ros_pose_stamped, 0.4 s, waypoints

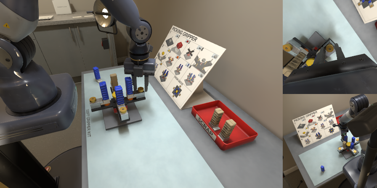R 433 -9 126, 0 0 -100, 90 -45 0, 34. Base. Camera 293 -478 466, 23 76 -61, 95 -31 -3
pose: {position: {x: 0.4327, y: -0.0092, z: 0.1258}, orientation: {x: -0.850, y: -0.527, z: -0.002, w: 0.002}}
gripper: {position: 0.0335}
base: {forward: 0.0000, left: 0.0000, turn_left: 0.000}

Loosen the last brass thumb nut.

pose: {position: {x: 0.4277, y: -0.0047, z: 0.1972}, orientation: {x: -0.896, y: -0.444, z: -0.002, w: 0.000}}
